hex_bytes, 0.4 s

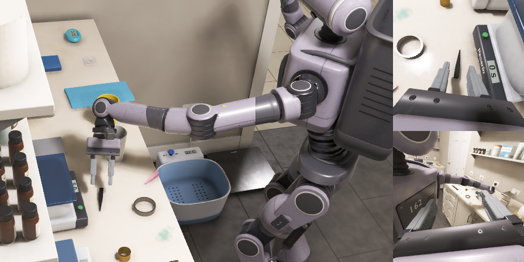R 360 982 1949, -26 7 -96, -92 -33 22, 94. L -118 1324 1366, 4 73 -68, -100 -1 -6, 38. Camera 1374, 7 63 77, 99 -12 0

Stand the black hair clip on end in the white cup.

80080080080080080000077B8088C9800800800AE4
